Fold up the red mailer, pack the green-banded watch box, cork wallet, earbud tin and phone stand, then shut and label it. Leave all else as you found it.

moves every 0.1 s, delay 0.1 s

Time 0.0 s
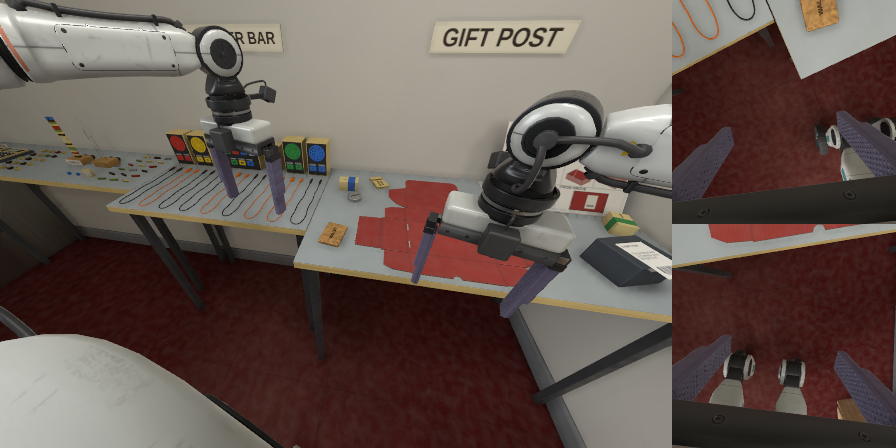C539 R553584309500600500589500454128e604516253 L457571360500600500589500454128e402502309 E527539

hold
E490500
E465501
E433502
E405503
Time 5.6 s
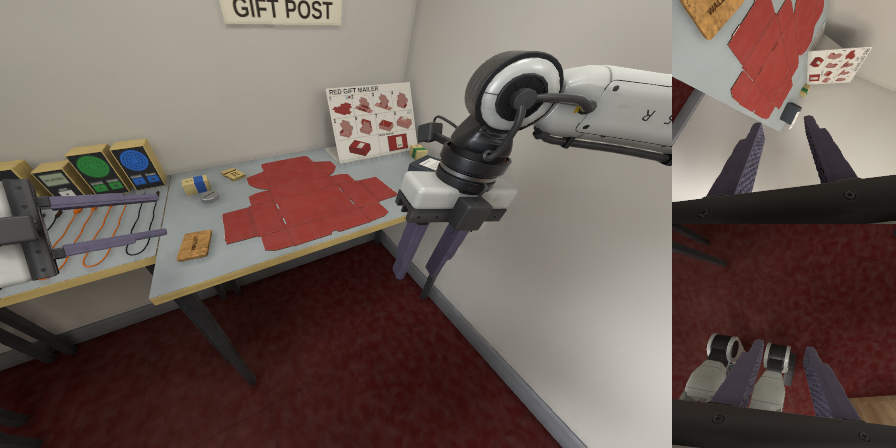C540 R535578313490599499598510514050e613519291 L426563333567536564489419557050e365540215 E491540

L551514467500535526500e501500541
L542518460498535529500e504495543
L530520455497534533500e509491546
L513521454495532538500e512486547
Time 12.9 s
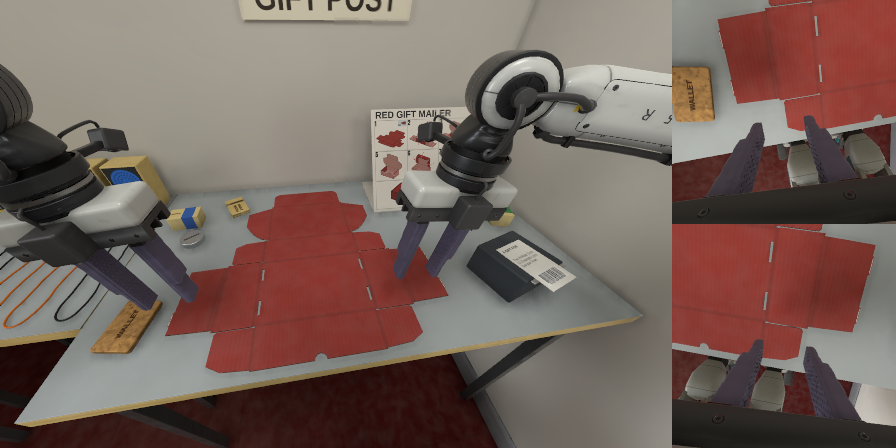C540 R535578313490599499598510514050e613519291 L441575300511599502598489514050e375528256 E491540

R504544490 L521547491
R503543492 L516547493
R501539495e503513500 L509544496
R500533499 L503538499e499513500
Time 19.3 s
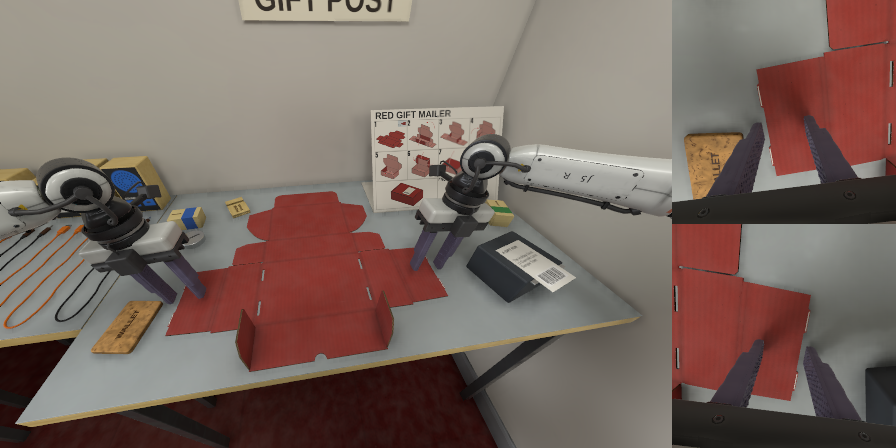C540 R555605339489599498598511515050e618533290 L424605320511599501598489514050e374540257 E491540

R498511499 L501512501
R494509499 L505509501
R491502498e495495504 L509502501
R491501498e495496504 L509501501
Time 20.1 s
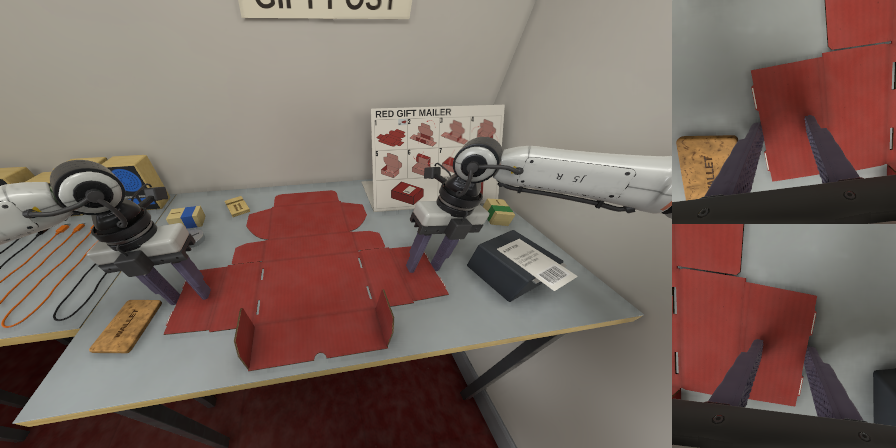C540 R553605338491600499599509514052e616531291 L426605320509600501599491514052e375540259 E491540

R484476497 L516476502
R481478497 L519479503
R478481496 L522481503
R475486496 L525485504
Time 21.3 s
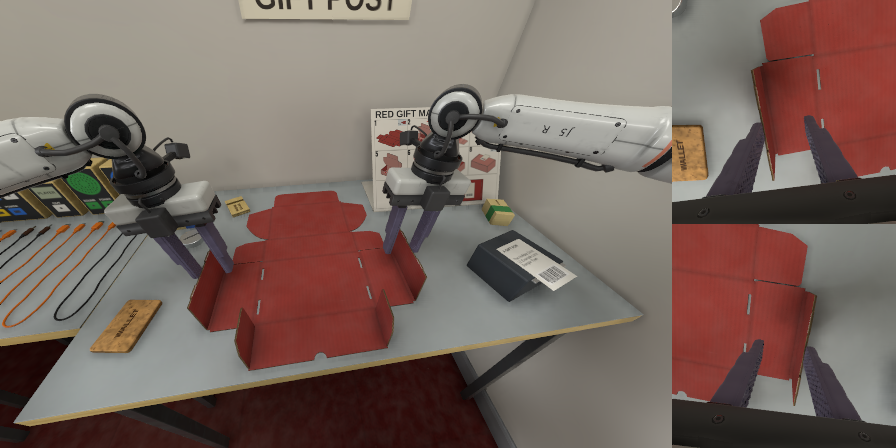C540 R537588336490600499598510514050e607524297 L441588322510600502599490514050e382532269 E491540

R527516507 L473515499
R507504518 L488504516
R486492530 L504492533
R473494535 L515494541
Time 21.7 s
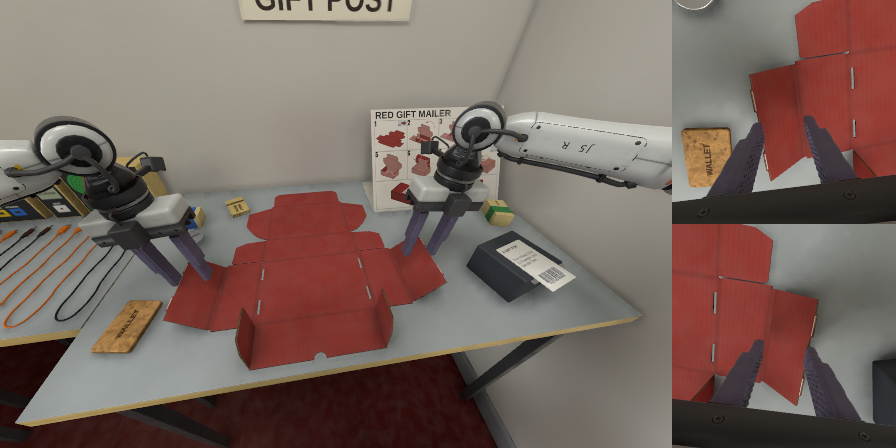C540 R547593341489599499598511514050e612528294 L431593324511599502598489514050e379535264 E491540

R470504535 L519503543
R470511534 L519511542
R472516532 L518516538
R480527522e474509512 L512527526
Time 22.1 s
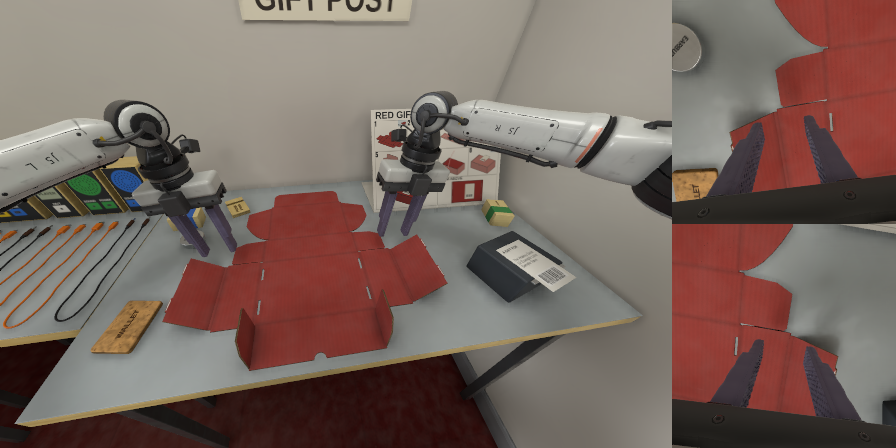C540 R534593356490599498598511514050e595528305 L438593342511599501598489514050e392535278 E491540

R490534511 L506534513
R497523504 L502524505
R500508501
L500500500
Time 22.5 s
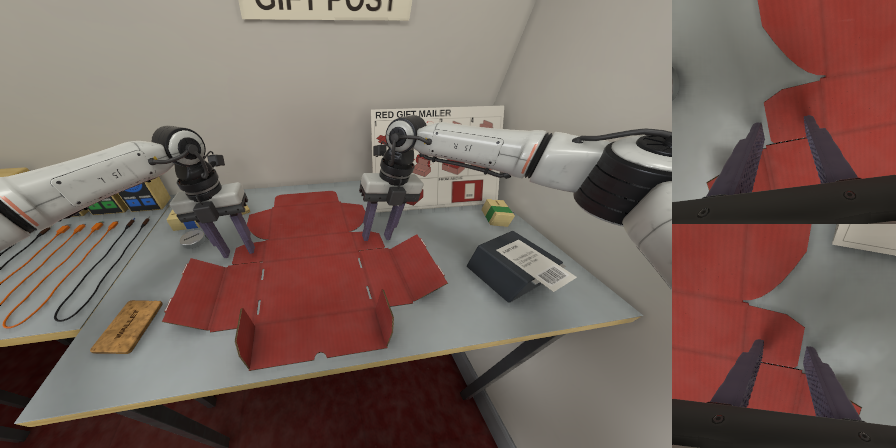C540 R529604362490599498598511514050e587532309 L442604350511599501598489514050e399540283 E491540

R500500500
R500501501 L500502500
R499507501 L500507501
R498512501 L501511502
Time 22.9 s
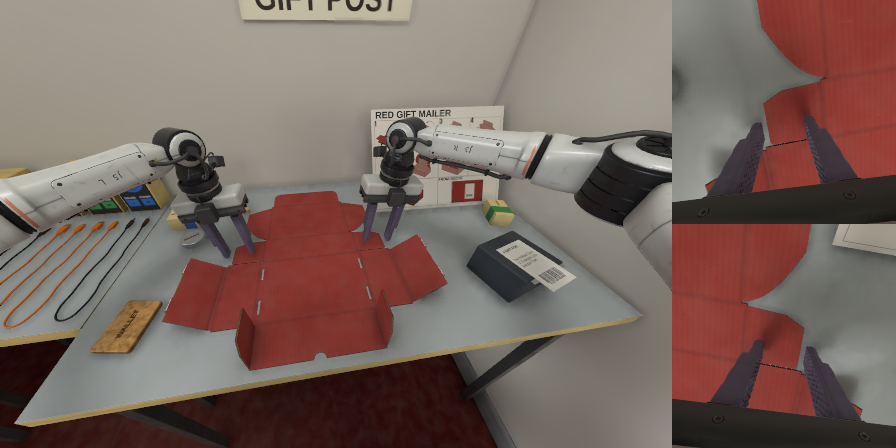C540 R529605362489599499598511514050e588532309 L442605350511599502598489514050e398540283 E491540

R494509500 L505508502
R491502499 L509502502
R491501499 L508501501
R494498499 L506499501
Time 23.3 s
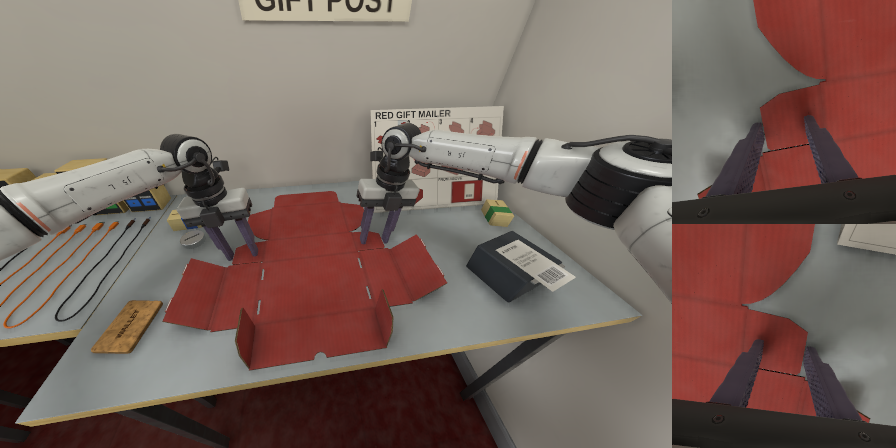C540 R528607363490600499598510514051e586534310 L443607351510599502598490514051e400541285 E491540

R493490499500500503500 L506490501500500497500
R492480498500500504500 L507480501501500496500
R489476497499499505500 L510476501501501495500
R487477497499499506500 L513477501501501494500
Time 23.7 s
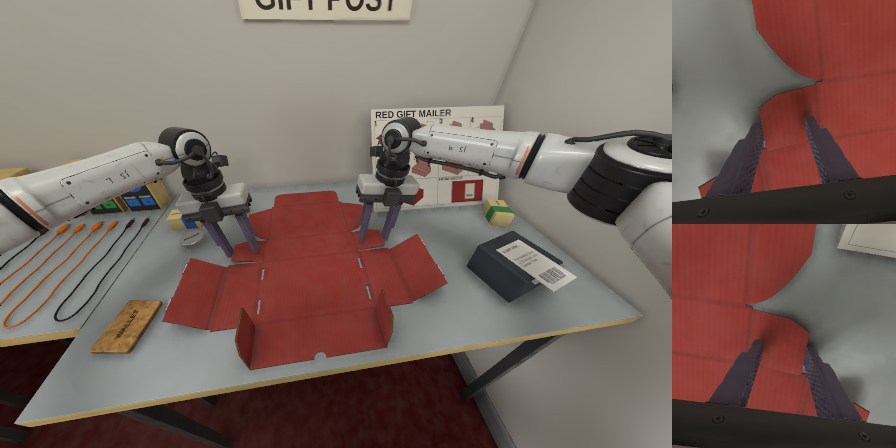C540 R527603363490599499599510514052e586532310 L444603351511599502598489515052e400540284 E491540

R484479497499500508500 L516479502501500492500
R483481497498500510500 L518480502501500490500e498494498
R480484497498499511500 L520484503502501489500
R479487496498499511500 L521487503502501489500
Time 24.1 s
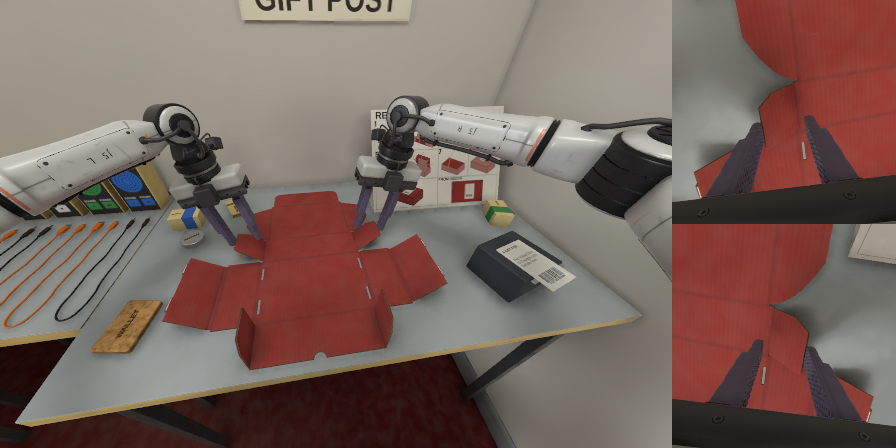C540 R522593362480598498597520514051e587530309 L449593352520598503597480514051e400536284 E491540

R476490496498500511500 L523490503501500489500
R476494496498500511500e500503501 L524494503501500489500
R475499496498500510500e499503501 L526499504501500490500
R474505496498500509500e496508503 L526505504501500491500
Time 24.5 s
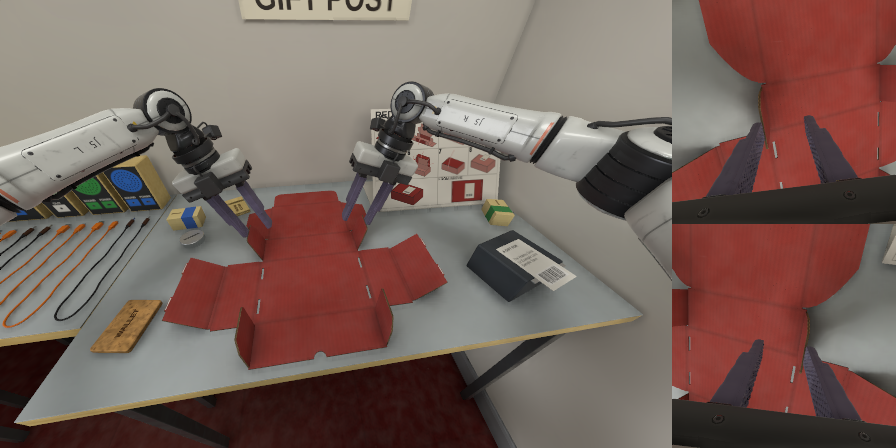C540 R513587361466594496593535513050e587530309 L458587353534594505593465513050e399536284 E491540

R472513495 L528513504
R473522495 L527522504
R477531497 L523530504
R481526498 L519525503
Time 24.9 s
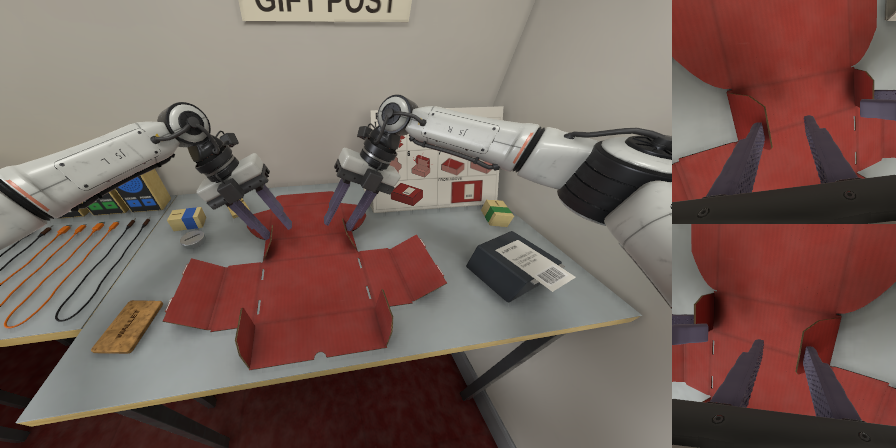C540 R501592359459591494590541513050e583534311 L469592354541591506590458513050e403540286 E491540

R489519498 L511519501
R496512499 L504513500
R499509499 L500509500
R500508500 L500508500
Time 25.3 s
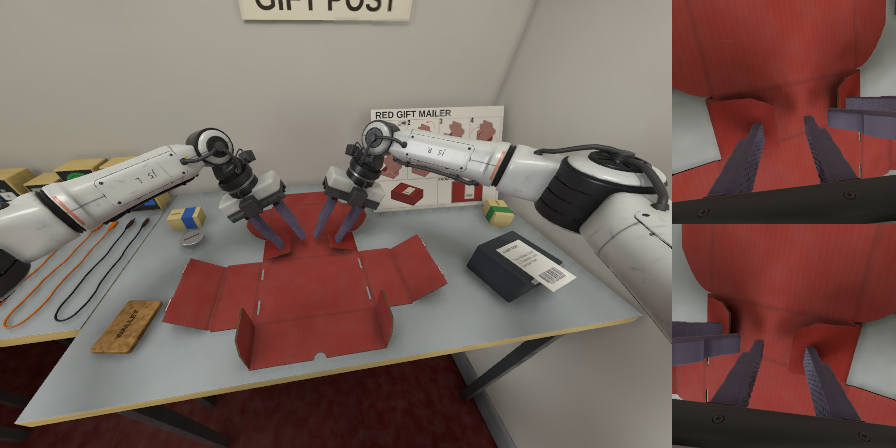C540 R496600358459591494590542513050e580538312 L475600355542591506590458513050e406544288 E491540

R500505500 L500505500
hold
hold
R501499500 L499498500
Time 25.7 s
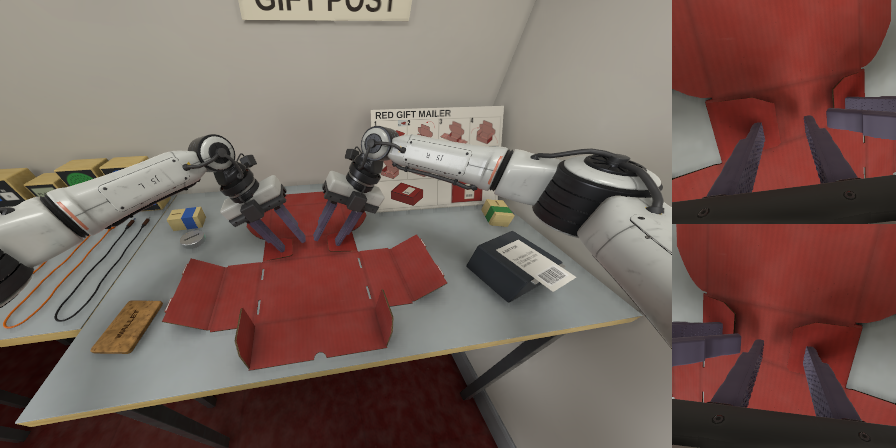C540 R496602358458591494590542513050e580539312 L475602355542591506590458513050e406545288 E491540

R505487500 L495487500
R510474501 L491475499
R516472503501500499500 L484472497500500502500
R522477504501500496500 L477477497499500504500
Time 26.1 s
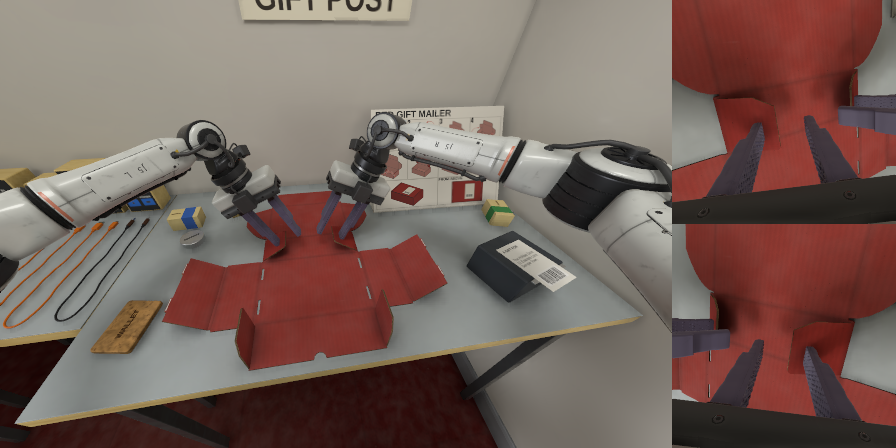C540 R499595358459591494590542513050e581536311 L472595355541591506590458513050e405543287 E491540

R527483504501500494500 L472483496499501506500
R529490506501500491497 L471487492499501509497
R521505512500499485500 L478486476498500515497
R510517519499499480494 L488484460498499519500
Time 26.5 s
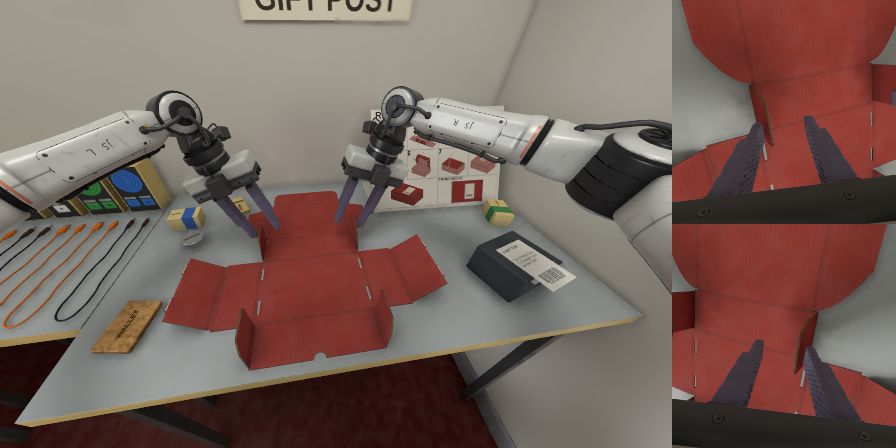C540 R511589361470595496594531513050e585531310 L460587351530595505594470513050e401537285 E491540

R506523521498499478500 L496489452502499517500
R505521520499499479500 L502495449505499511500
R503513512500500487500 L506499448507499508500
L508500448507500506500e486491486
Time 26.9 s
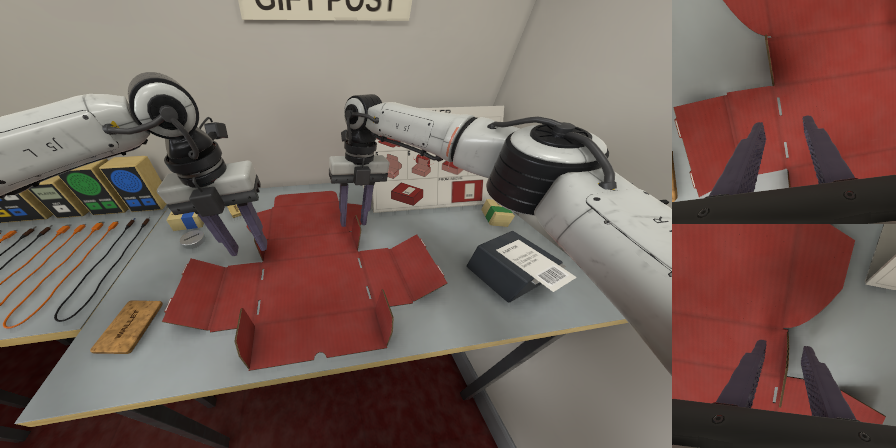C540 R513597369497600493599504514044e561531313 L458583333510599509598489514047e394529280 E491540

R501501501501500499500 L509500448507500506500e490490489
L508502449507499506497e495489493
L508507452505499505500
L508512456502500503500
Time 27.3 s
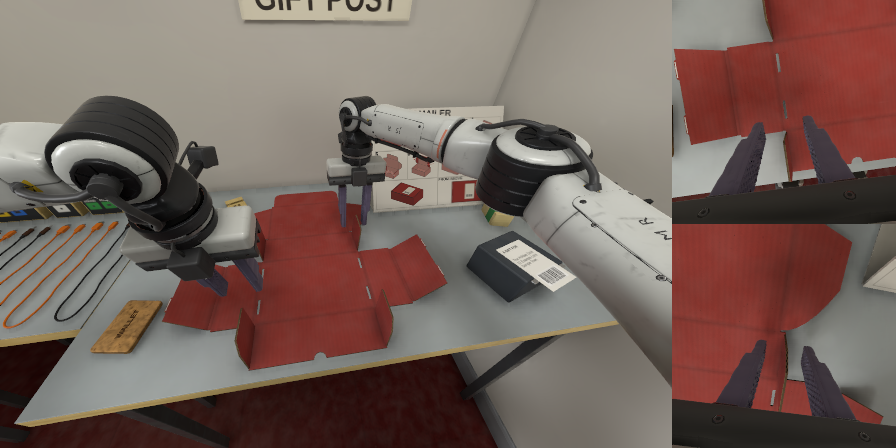C540 R514598370501600493599500514044e557531313 L461583310500597522599497514047e390525275 E491540

L507520462498500501500
L505525470495500500500
L503517483
hold
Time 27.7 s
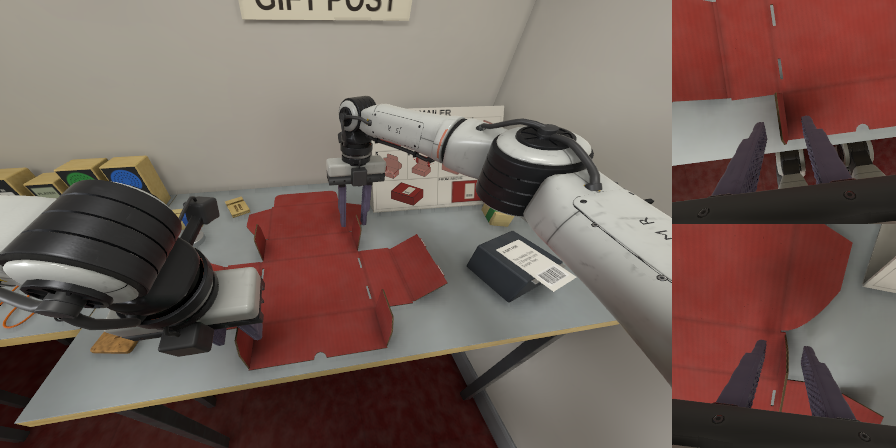C540 R514598370501600493599500514044e557531313 L464592293497598521599500514044e391526276 E491540

L500501499
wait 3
R500500500500500500493 L500500500500500500493
hold
hold
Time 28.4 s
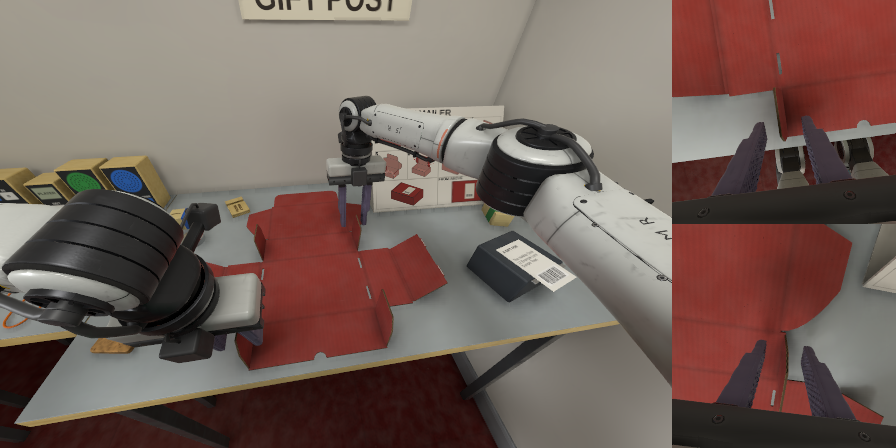C540 R514598370501600493599500514044e557531313 L464593293497598521599500514044e391527276 E491540

L500500500500500500493
R500500500500500500493
L500500500500500500493
R500500500500500500493
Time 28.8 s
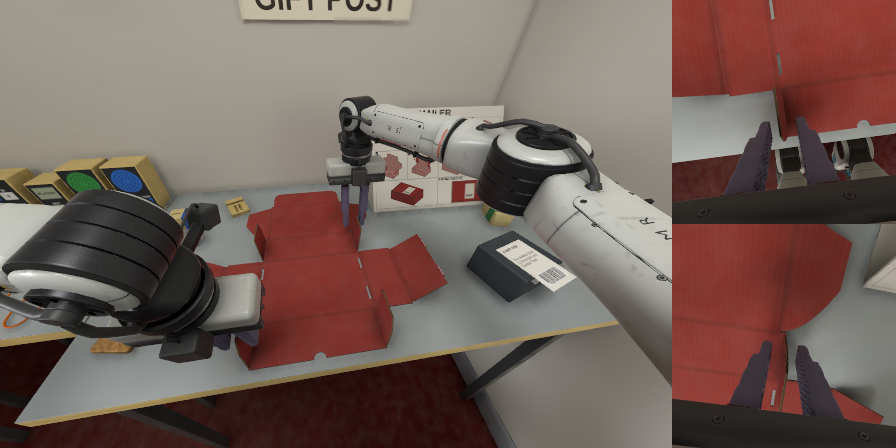C540 R514598370501600493599500514030e557531313 L464593293497598521599500514031e391527276 E491540

L500500500500500500493
R500500500500500500493
L500500500500500500493
R500500500500500500494
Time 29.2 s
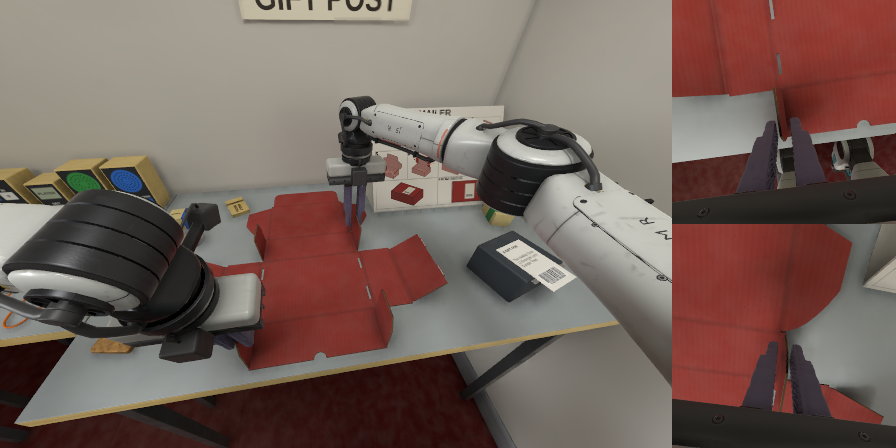C540 R514598370501600493599500514016e557531313 L464593293497598521599500514017e391527276 E491540

L500500500500500500497
R500500500500500500497
L500500500500500500497
R500500500500500500497
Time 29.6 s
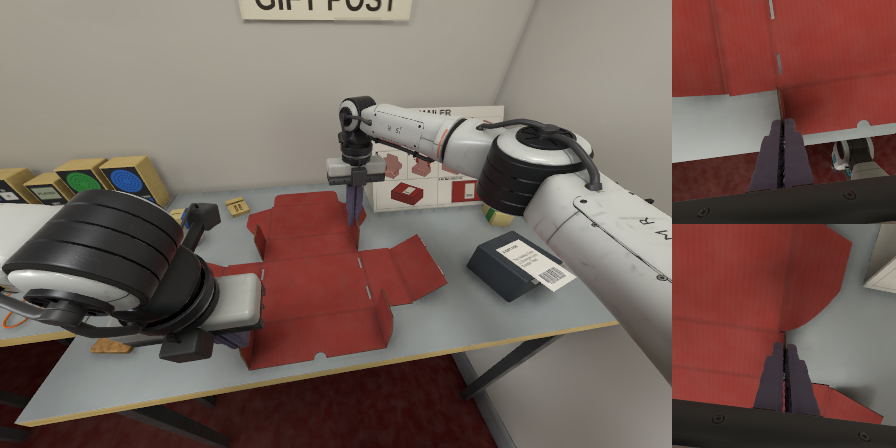C540 R514598370501600493599500514004e557531313 L464593293497598521599500514003e391527276 E491540

hold
R500498500503500500500 L500499502496500499500
R501496498510500501500 L499497506490500499500
R501494496514500502500e543483496 L499496508486500498500
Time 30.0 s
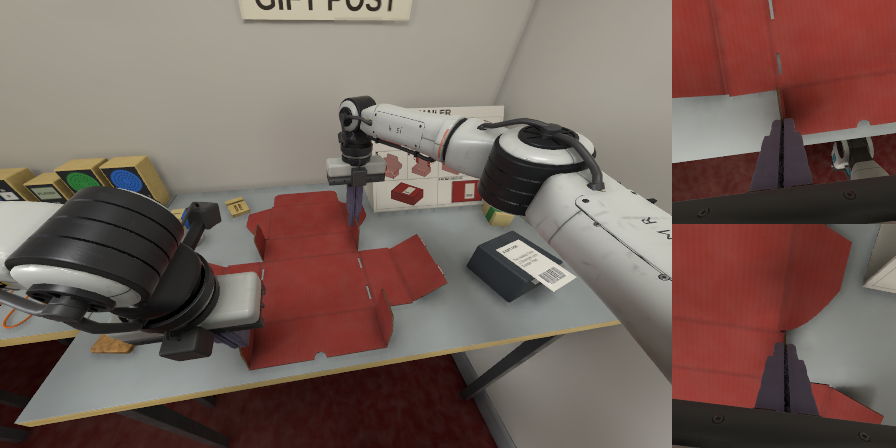C540 R514598370501600495599500514002e559530313 L464592293498598519599500514002e391527276 E491540

R502493494516500503500 L499496510484500498500
R502493492519500503500 L498495512481500497500
R502492489521500504500 L498495514478499497500
R503492487522499504500 L498496516477499497500
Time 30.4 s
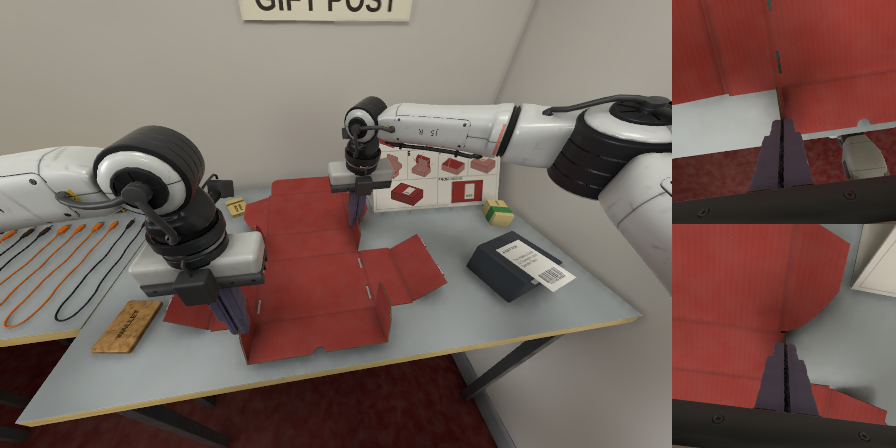C540 R514594367498598521599499514002e578523311 L463590297501600493599500513002e392529278 E491540

R502494486521499503500 L498498518481499497500
R501496488517499503500 L497500522490499498500
R500498489513499502500 L496503526
R499500488511499502500 L497507529
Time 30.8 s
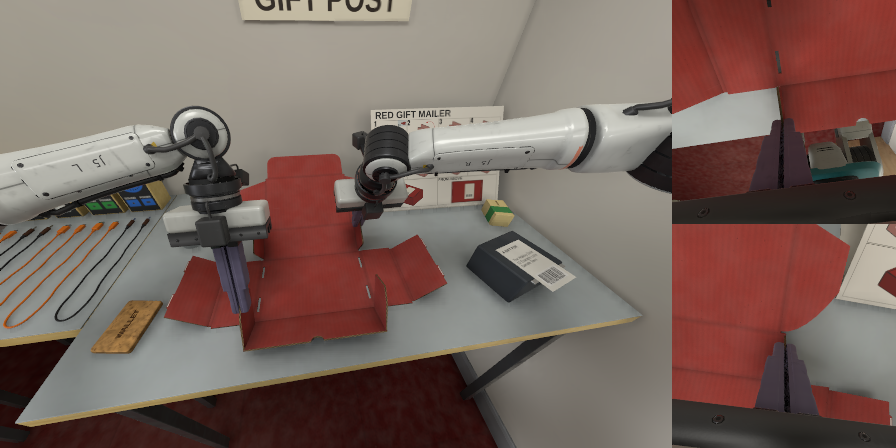C540 R515591363494587550599499513002e590519306 L462588303505593465599500513002e399533284 E491540

R497500487511498502500 L497511531507498501500e507497504
R498501487510497502500 L497516529511498502500
R498502487509497502500 L498520527515497502500
R498502487509498502500 L498522524516497502500
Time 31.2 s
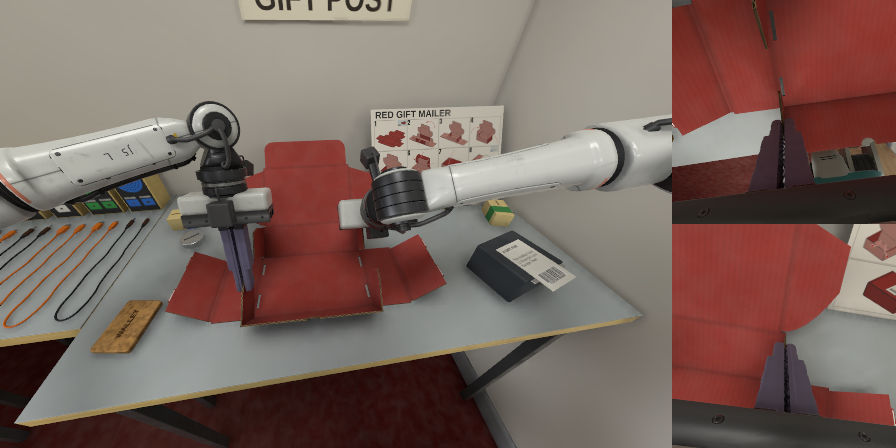C540 R516589360492573568599499512002e594520305 L461589314504594465599500512003e403532286 E491540

R498503487510498501500 L498523521514498502500
R498503488510498501500 L499522516510498501500
R498503489508498501500 L500518510
R497504493503498501500 L502513505504498501500
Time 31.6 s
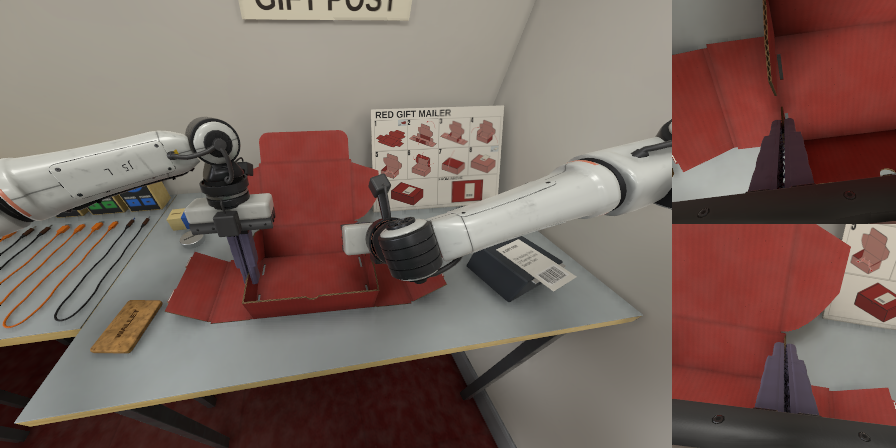C540 R517588355490556583599500512002e594525305 L459597324502598483599500513003e401534285 E491540

L502508502
R497504498498498499500
hold
R498505496498499499507
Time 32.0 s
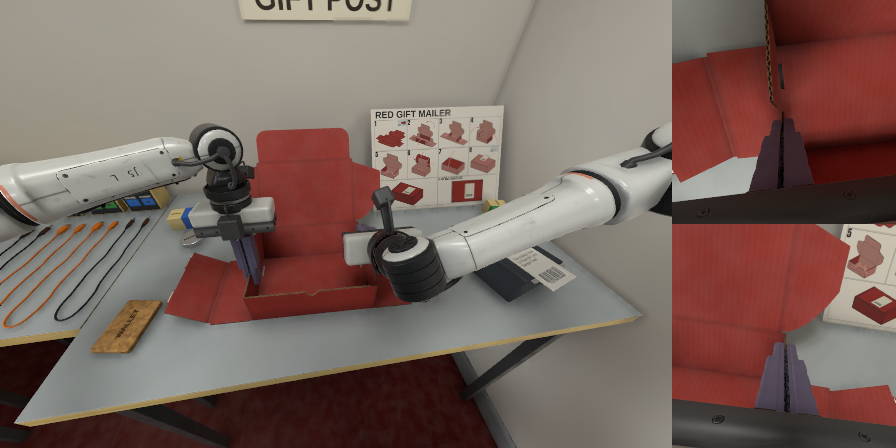C540 R517588354489552585599500513002e593526306 L459599325502599484599500513002e402534286 E491540

R499507492498501499500e494500503
R500510487498502500500e492501504
R500513484
R500513485497499499507
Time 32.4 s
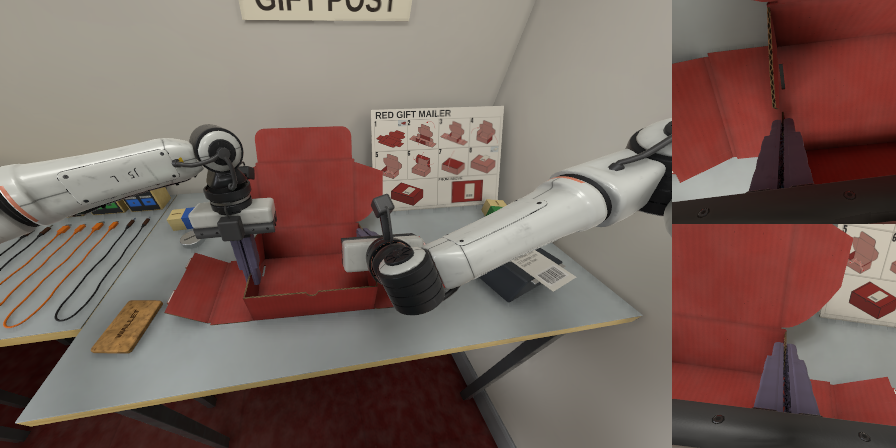C540 R517589351491551586599500510003e591526307 L459599325502599485599500513002e402534286 E491540

R500514485
R500513487
R500513488
R500511489
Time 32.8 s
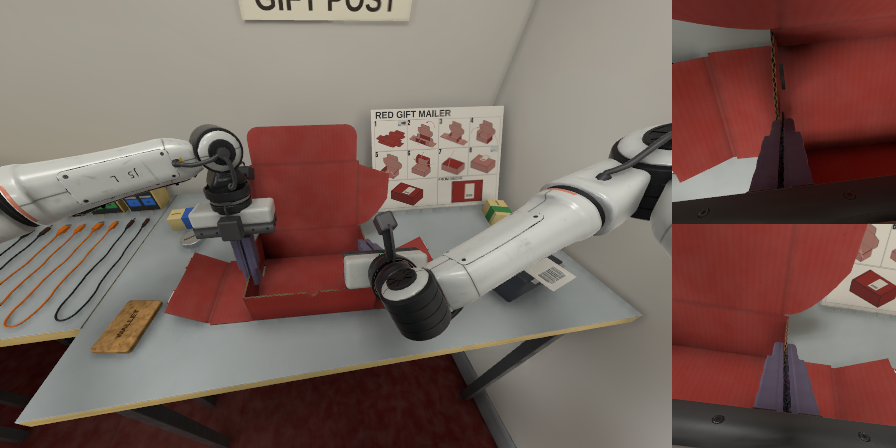C540 R518593345491552585600500510003e590528308 L459599325502599484599500513002e402534286 E491540

R499508493
hold
hold
R499506498499499500504 L502504501502499500524
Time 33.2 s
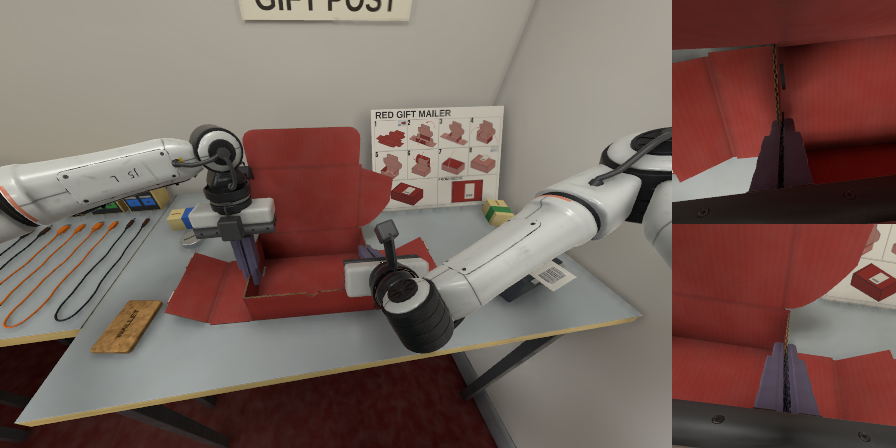C540 R518595343491552585599500510003e589530309 L459599325502599484599500513002e402534286 E491540

R499508497 L501500501503499500500
L501478501507501500500
L496455503512503501508
L479457512518502499500
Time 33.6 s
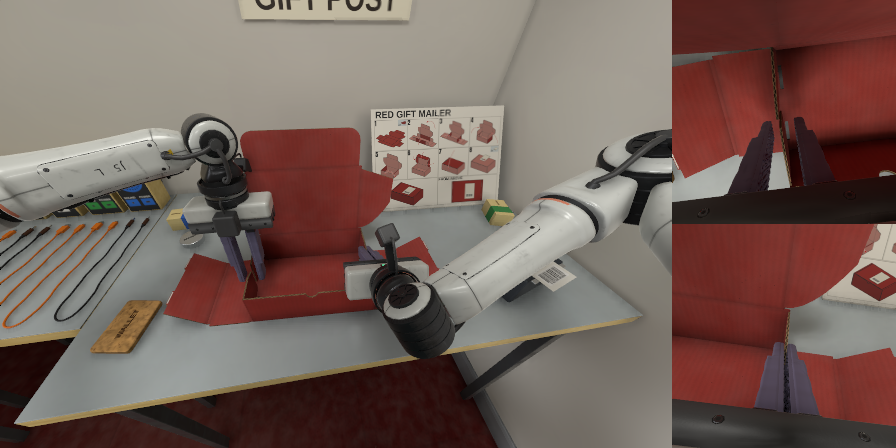C540 R518595342491551585599501511002e589531309 L459592325502600491599499512026e400533284 E491540

R500507498498500499500 L461474522524500497500
L450489527526499495500
L446498526524498495500
L444506518515499495494
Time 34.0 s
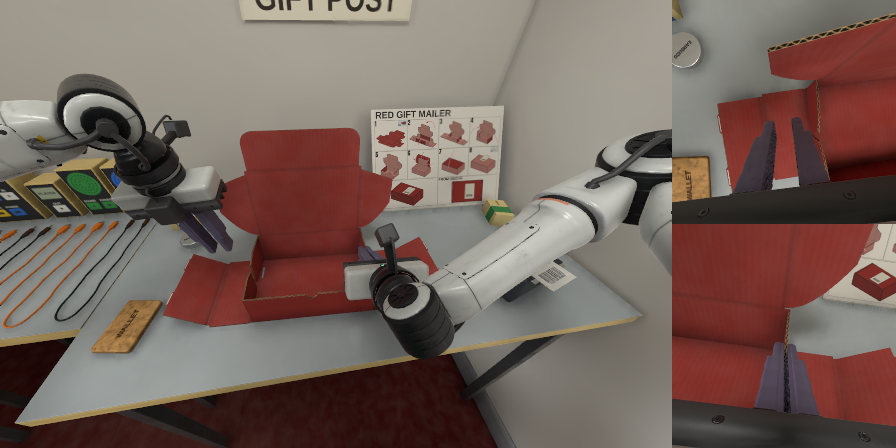C540 R518595342491551585599501510002e589531309 L445582333506597522599492510020e384529270 E491540

L444513509506500496500
L447522502498501496500e483510469
L455530498494501496500
L474538498495500496500
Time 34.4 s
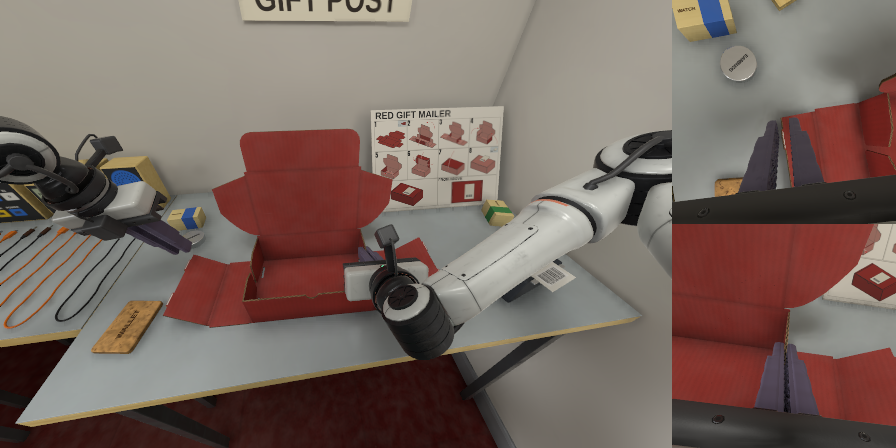C540 R518596342491551585599501511002e588531309 L420588338513593534598483509014e372536252 E491540

L491542499498500497500
L498528500500500499497
L500509500500500500497
L501500500500500500497
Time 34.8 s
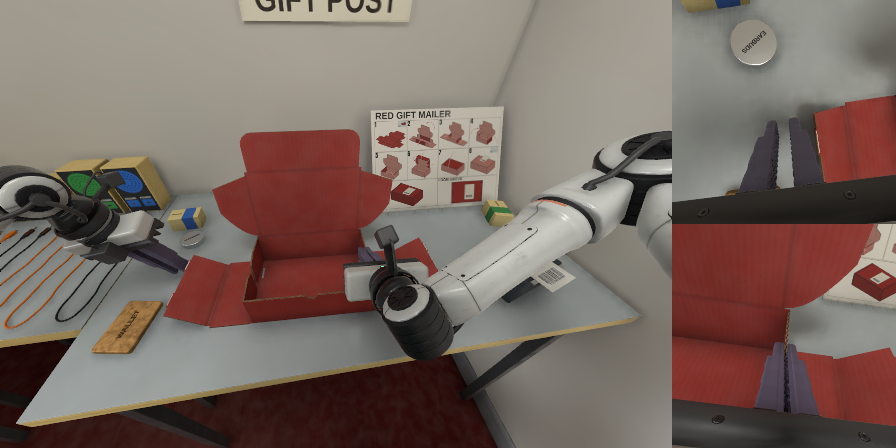C540 R518596342491551586599501510002e588531309 L413603337518594530597479509014e370541249 E491540

L501500501500500500497
hold
hold
L500500500
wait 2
L512499499501500490500
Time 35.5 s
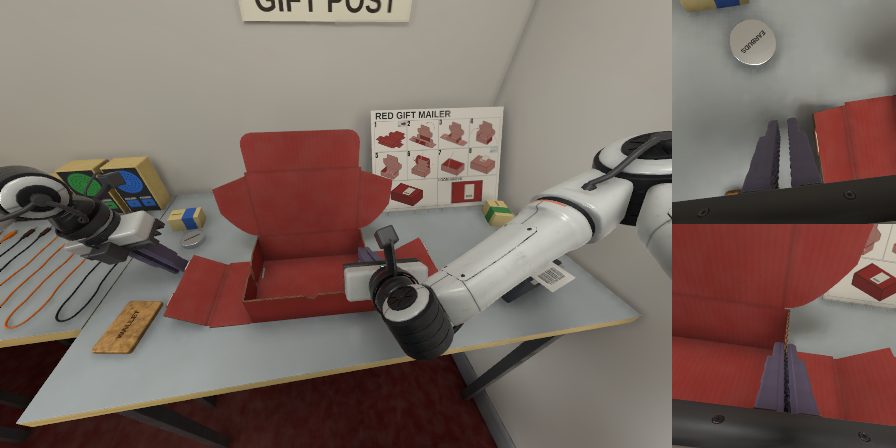C540 R518596342491551586599501510002e588531309 L413603337518594529597479509011e370541249 E491540

L525497498502499481500
L528496500503499477500
L529496502504499475506
L528498504505498475500
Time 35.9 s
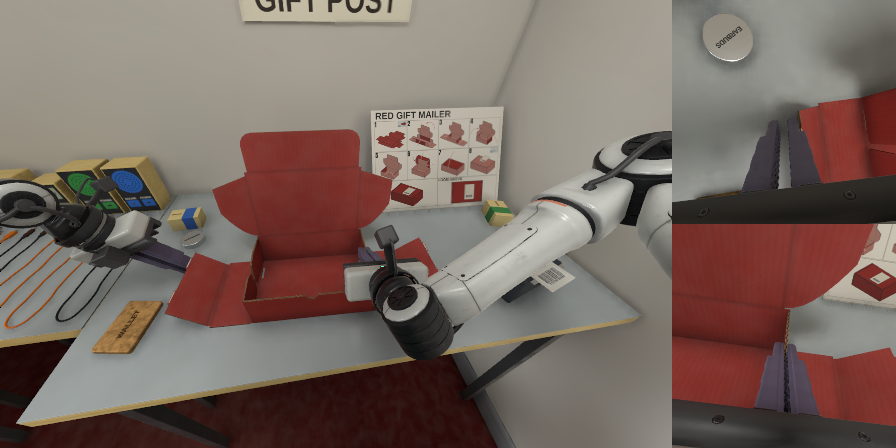C540 R518596342491551586599501510002e588531309 L420602337534588531592461509011e369544245 E491540

L526498504506498477524
L524489503507496482500
L523481503507494488518
L523479503507493493500
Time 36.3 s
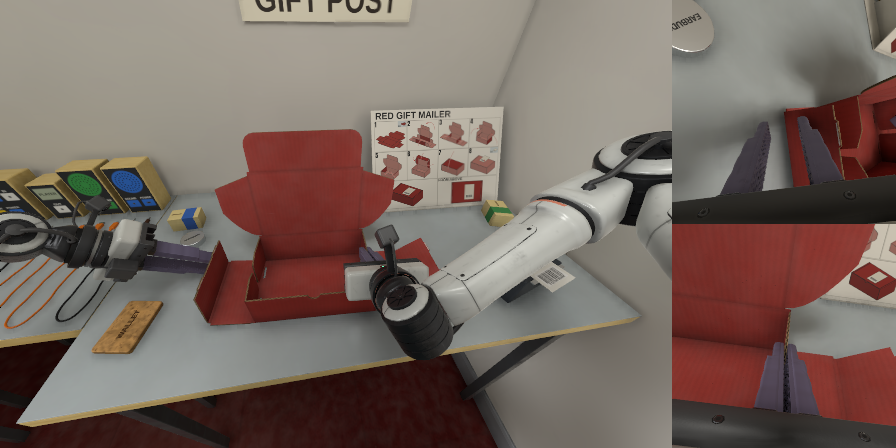C540 R518596342492551586600500509002e588531309 L433600338563566541570429507035e368548239 E491540

L525483503507494496510
L527487503505495501500e500493504
L528491504504495505500
L529494504503496508500
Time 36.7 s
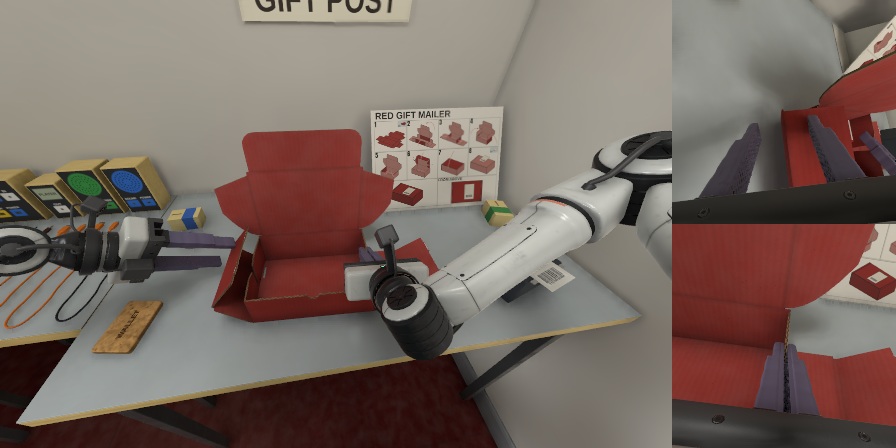C540 R518596342492551586600500509002e588531309 L443591339562558553565424507059e367546237 E491540

L528497503503496509500
L526499503503496512500
L523500503503496515497
R499506500 L517504503504495521500
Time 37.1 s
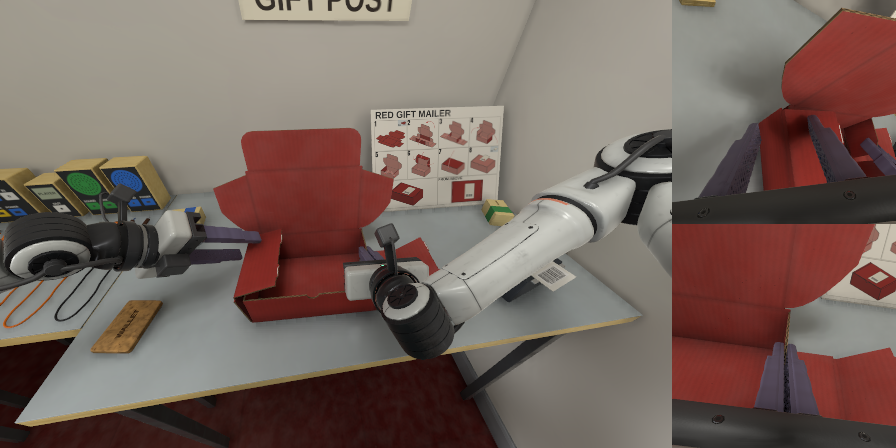C540 R518595342491551585600501510002e588531309 L454588340552562559573432507059e369544247 E491540

L511508503506494527493
L505512503507495530500
L500515502508496530480
L495518501509496527500e531502536
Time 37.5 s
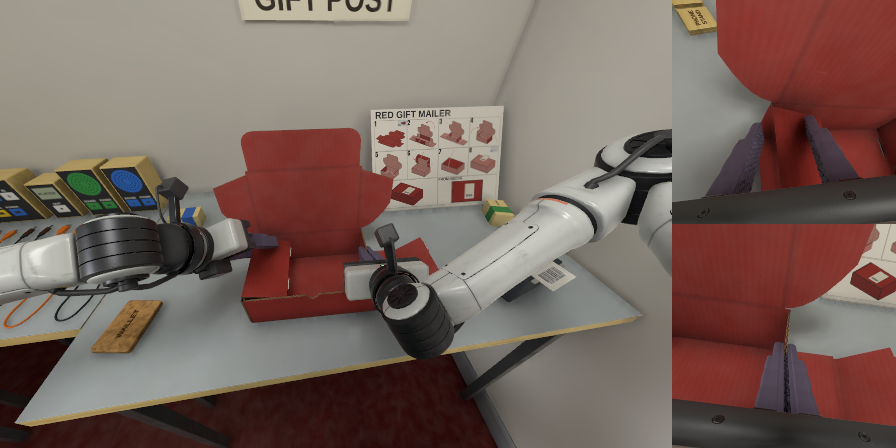C540 R518595342491551585600501510002e588531309 L462591341519570569594466509052e379543265 E491540

L495520500510498521490
L492518500507499514490
L491516498503500508490
L492514499500500504476
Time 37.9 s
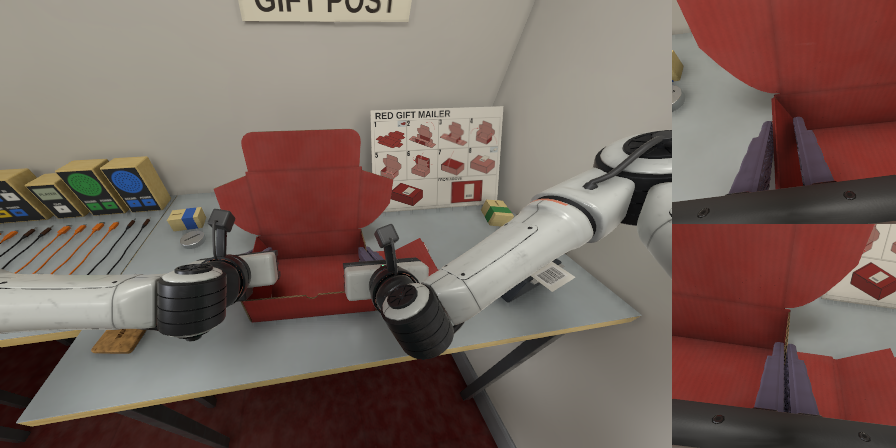C540 R518596342491551585599501510002e588531309 L459596341494559580599496510024e390545277 E491540

L494512499498500502500
L497509500
hold
hold
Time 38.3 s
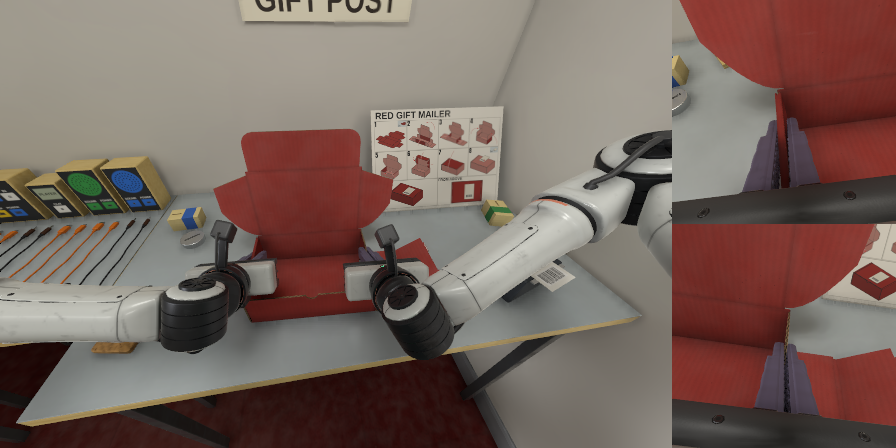C540 R518596342491551585599501510002e588531309 L458597341493557582600499509009e389546276 E491540

hold
hold
hold
hold
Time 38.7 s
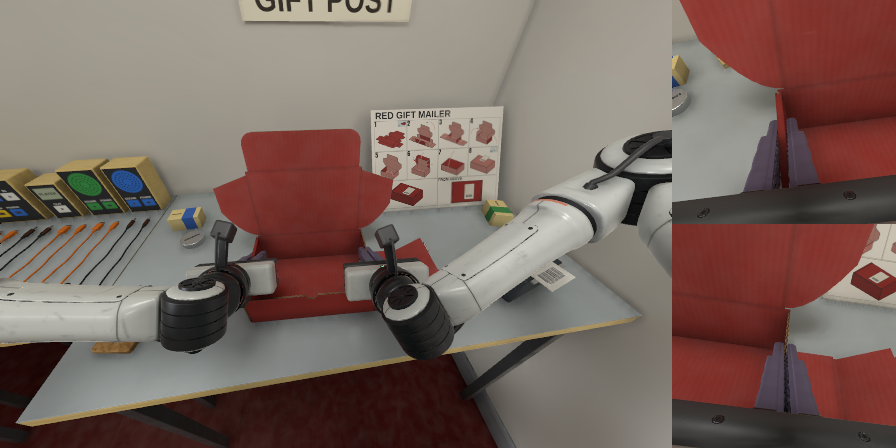C540 R518596342491551585599501510002e588531309 L458598341492557582600500509008e389546276 E491540

hold
hold
hold
L499513501500500500506
